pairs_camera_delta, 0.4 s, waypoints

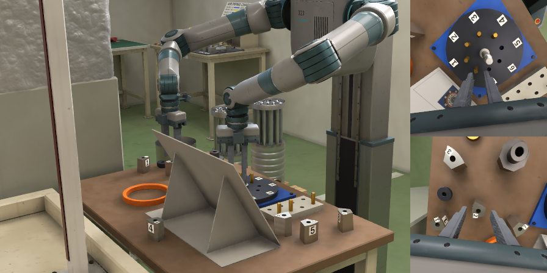R -118 66 2108, 3 96 28, 61 20 -76, 60. L 104 127 1855, 2 96 28, 100 -3 2, 26. Base. Camera 725, -3 -96 -28

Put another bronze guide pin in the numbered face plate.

R: position x=+0 y=+0 z=-1 rotation rx=+0.1 ry=+0.0 rz=+0.0 | L: position x=+82 y=+17 z=-113 rotation rx=+0.0 ry=+0.2 rz=-0.4 grip=+3 | base forward=+0 left=+0 turn_left=+0.0
